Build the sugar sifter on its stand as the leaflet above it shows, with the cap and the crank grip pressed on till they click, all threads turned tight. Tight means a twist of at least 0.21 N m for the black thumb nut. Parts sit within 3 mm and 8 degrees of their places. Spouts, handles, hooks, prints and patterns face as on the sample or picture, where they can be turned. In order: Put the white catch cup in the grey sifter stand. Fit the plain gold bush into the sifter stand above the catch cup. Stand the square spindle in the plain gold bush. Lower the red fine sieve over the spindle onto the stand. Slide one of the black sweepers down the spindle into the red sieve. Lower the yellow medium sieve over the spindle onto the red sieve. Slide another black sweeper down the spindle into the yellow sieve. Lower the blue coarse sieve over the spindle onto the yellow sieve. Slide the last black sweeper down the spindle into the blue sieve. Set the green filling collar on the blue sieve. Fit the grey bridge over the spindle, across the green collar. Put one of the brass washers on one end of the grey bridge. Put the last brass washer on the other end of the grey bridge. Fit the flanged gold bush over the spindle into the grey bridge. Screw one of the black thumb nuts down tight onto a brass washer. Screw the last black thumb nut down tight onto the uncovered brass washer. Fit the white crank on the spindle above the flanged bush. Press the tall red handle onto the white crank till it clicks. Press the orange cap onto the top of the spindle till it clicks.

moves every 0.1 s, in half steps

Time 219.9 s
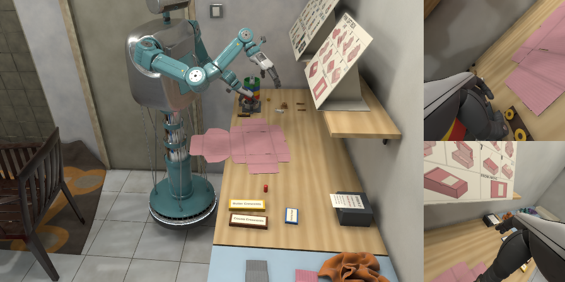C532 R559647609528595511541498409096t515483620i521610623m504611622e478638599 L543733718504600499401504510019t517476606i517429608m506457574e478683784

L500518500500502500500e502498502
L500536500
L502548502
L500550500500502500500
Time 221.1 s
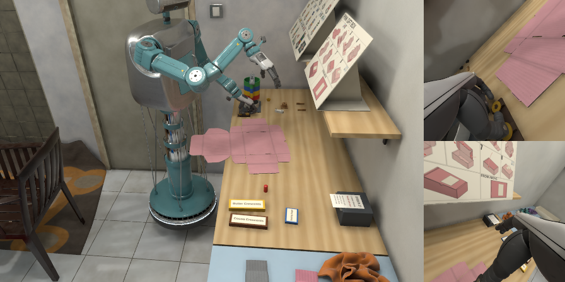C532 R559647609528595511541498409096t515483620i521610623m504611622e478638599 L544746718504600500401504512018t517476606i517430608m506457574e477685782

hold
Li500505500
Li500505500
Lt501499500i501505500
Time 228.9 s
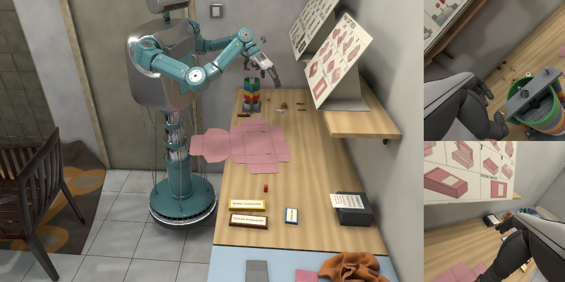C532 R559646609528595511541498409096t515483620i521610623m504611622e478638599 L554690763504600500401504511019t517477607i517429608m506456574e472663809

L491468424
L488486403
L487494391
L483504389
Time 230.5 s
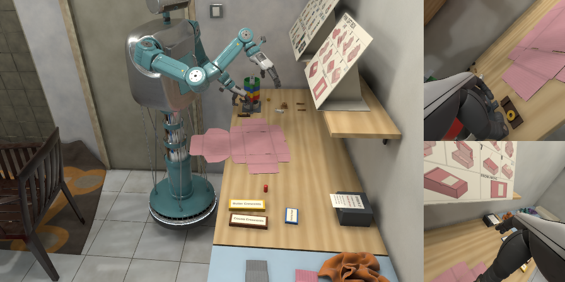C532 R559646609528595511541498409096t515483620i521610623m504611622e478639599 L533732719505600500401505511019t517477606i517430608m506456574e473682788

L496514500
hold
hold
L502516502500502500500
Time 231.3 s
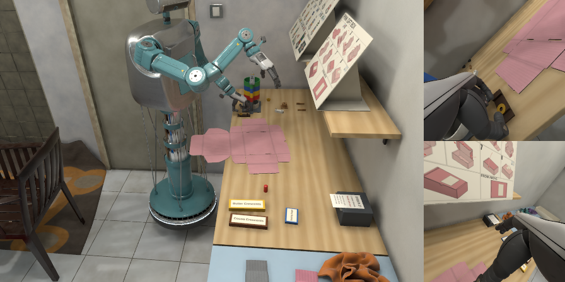C532 R559647609528595511541498409096t515483620i521610623m504611622e478639599 L534743720505600500401505512019t517477606i517430608m506456574e471683787

L500530500
L500516500
hold
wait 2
Lt501496500i501505500
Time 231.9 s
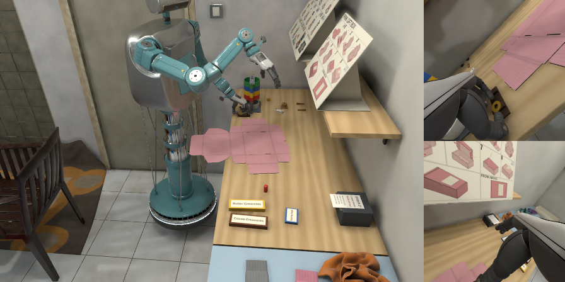C532 R559647609528595511541498409096t515483620i521610623m504611622e478639599 L533746720505600499401505512019t517477606i517430608m506456574e471684786

hold
Lt500496500i500505500
Li500505500
Lt500498500i501505500
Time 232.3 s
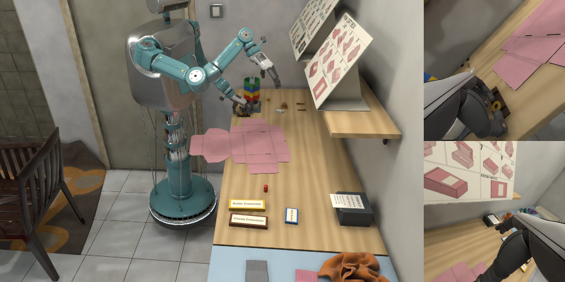C532 R559647609528595511541498409096t515483620i521610623m504611622e478639599 L533746720505600499401505512012t517472607i518436608m506456574e471684786

Lt500498500i501505500
Lt500497500i500505500
Lt500496500i500505500
Lt500499499i500502499
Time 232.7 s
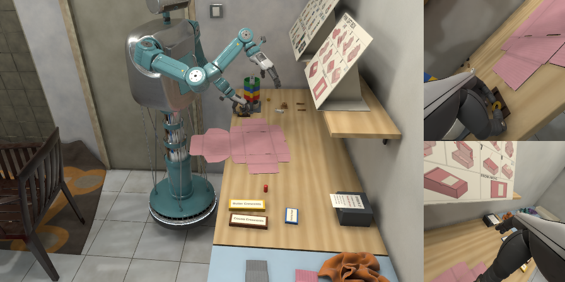C532 R559647609528595511541498409096t515483620i521610623m504611622e478639599 L534746720505600499401505512008t517471607i518439609m506456574e471684786

Lt501497498i501504497m500500497
Lt501496497
Lm500500497
Lt500497498m500500497
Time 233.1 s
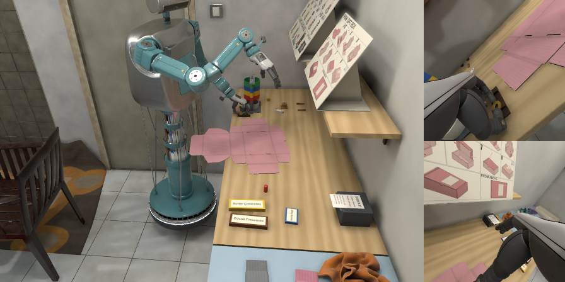C532 R559647609528595511541498409096t515483620i521610623m504611622e478639599 L533746720505600499401505512008t518470607i518438609m506456571e471684786

Lm500500497
Lm500500497
L500498500
L502484500t499498498m500500497e510494506
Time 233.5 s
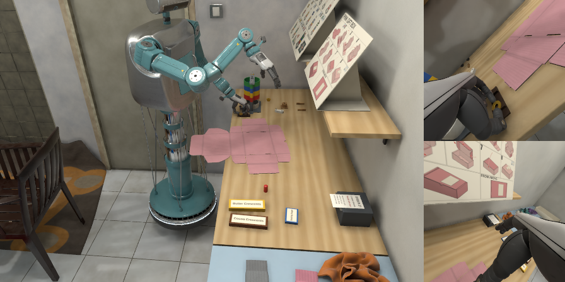C532 R559647609528595511541498409096t515483620i521610623m504611622e478639599 L533746720505600499401505512008t518470607i518438609m506456567e471684786

L504464500500502500500
L510436496500506500500m500500497
L520412495500508500500
L530396493500512500500
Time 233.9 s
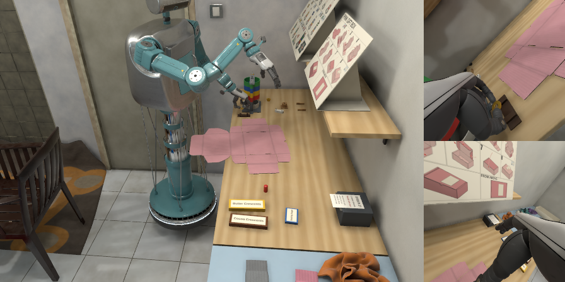C532 R559647609528595511541498409096t515483620i521610623m504611622e478638599 L536733719505600499401505515008t518470607i518438609m506456564e475681789

L536392492502516500500m500499499
L541390490500516500500e568470507
L541392490500516500500
L540396500500518500500
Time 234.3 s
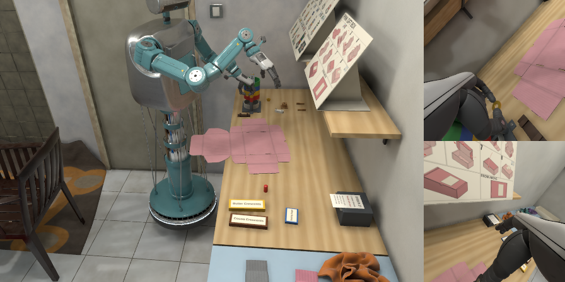C532 R559646609528595511541498409096t515483620i521610623m504611622e478638599 L544710718505600499404505526008t518470607i518438609m506455563e488676791

L535402514500520500500
L530416541500522502500
L523432563500522502500
L515462567500516500500
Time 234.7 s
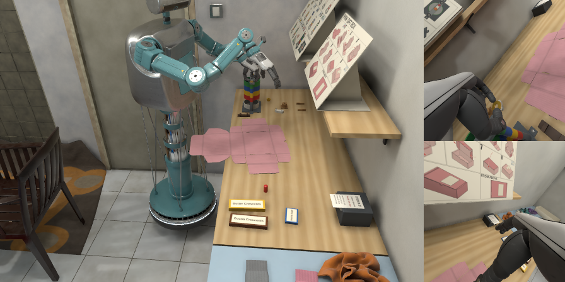C532 R559647609528595511541498409096t515483620i521610623m504611622e478638599 L550693725504600499409504540008t518470607i518438609m506455563e495663800

L510490554500510500500
L504510534500506500500
L503518514
L502514504
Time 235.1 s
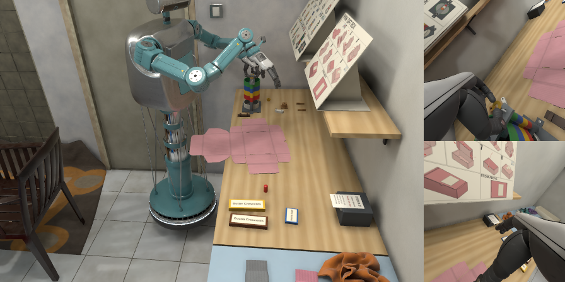C532 R559647609528595511541498409096t515483620i521610623m504611622e478638599 L551693733505600498411505545008t518470607i518438609m506455563e491655808

hold
L500502500
hold
hold
L498502498
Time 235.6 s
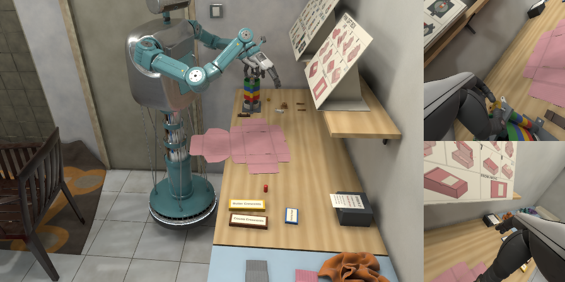C532 R559647609528595511541498409096t515483620i521610623m504611622e478638599 L551694733505600498411505545008t518470607i518438609m506455563e491655808

L498504498502500502500
L498506498504498504500
L500508498
L500510498
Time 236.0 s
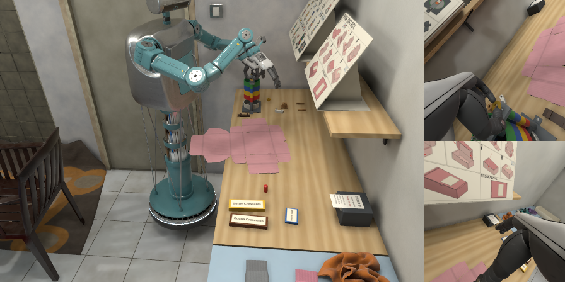C532 R559647609528595511541498409096t515483620i521610623m504611622e478638599 L551695733503600500410502544008t517470607i518438609m506455563e492656807

L500512500
L498514500
L500514498
L500512498
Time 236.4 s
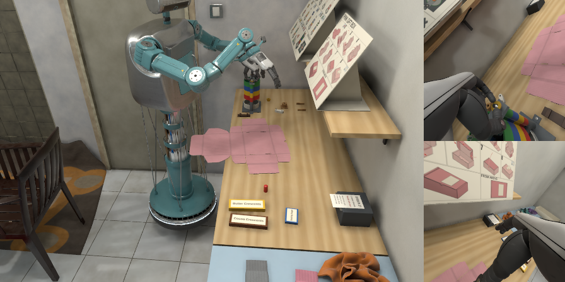C532 R559647609528595511541498409096t515483620i521610623m504611622e478638599 L551697733503600500410502544008t517470606i518438608m506455563e491657807

L500510498
L500510500t500499499i501506496
L500510500
hold
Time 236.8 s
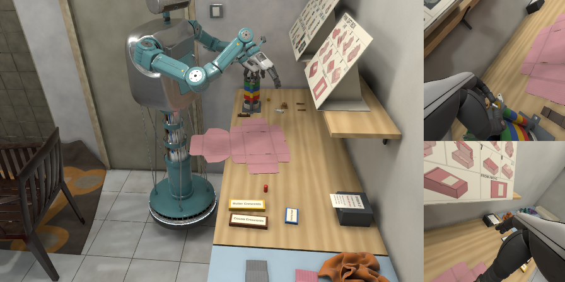C532 R559647609528595511541498409096t515483620i521610623m504611622e478638599 L551699733503600500410502544008t517470607i518439608m506455563e490658806

hold
hold
Lt500499499i501503499
Lt500500499i500501500
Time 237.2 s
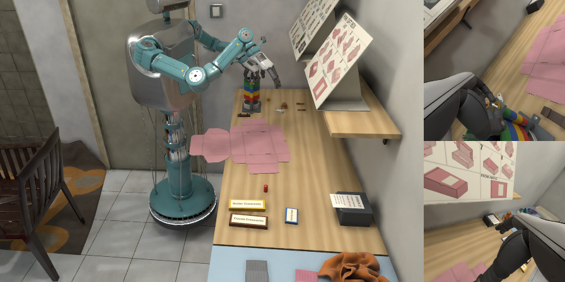C532 R559647609528595511541498409096t515483620i521610623m504611622e478638599 L551700733503600500410502544008t517470607i518439608m506455563e490658806

Lt500501500i500499500
Lt500502500i500498499
Lt500503500i500497499
Lt499506500i499493500m500501503
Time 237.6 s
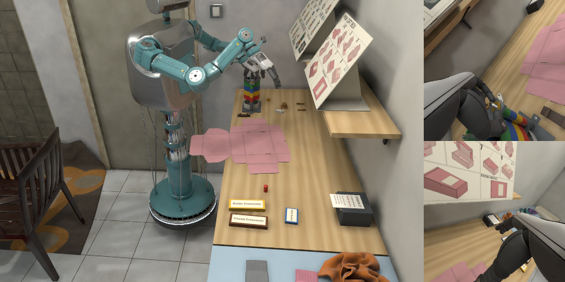C532 R559647609528595511541498409096t515483620i521610623m504611622e478638599 L551699733503600500410502544012t517473606i518436607m506455563e490658806

Lt500504500m500501507
Lt500502500m500502507
Lm500500506
Lm500500504
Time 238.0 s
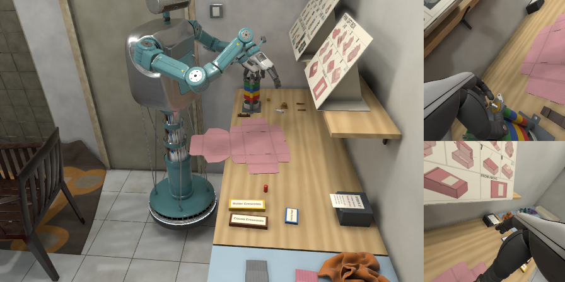C532 R559647609528595511541498409096t515483620i521610623m504611622e478638599 L551699733503600500410502544017t517476606i517431608m506457571e490658806

L500488500m500500503
L500466500m500500502
L500448500
L502442500
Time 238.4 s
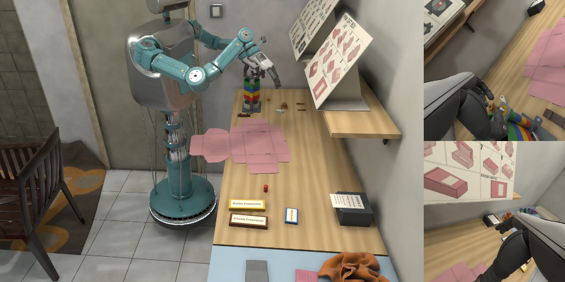C532 R559647609528595511541498409096t515483620i521610623m504611622e478638599 L551692733503600500410503544017t517476606i517431608m506457574e492656807

L500454500
hold
L500494500
L500500500
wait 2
Lt500502504i500496506m500500504
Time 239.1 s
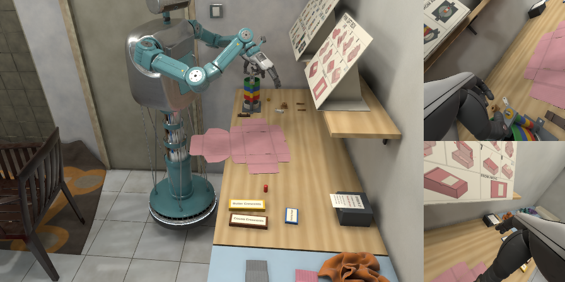C532 R559647609528595511541498409096t515483620i521610623m504611622e478638599 L551687733503600500410502544017t517476606i517431608m506457574e494654807

Lt501511513i500485515m499496522
Lt500524517i503472516m498473543
Lt499531512i506471509m499448544
Lt499523504i505484502m501445526
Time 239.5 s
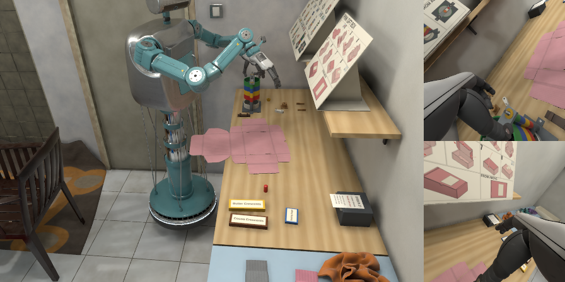C532 R559647609528595511541498409096t515483620i521610623m504611622e478638599 L551687733503600500410502544068t517499624i520402625m504432618e494654807

Lt498512499i504492499m502465506
Lt499505499m502483500
hold
Lm500497500
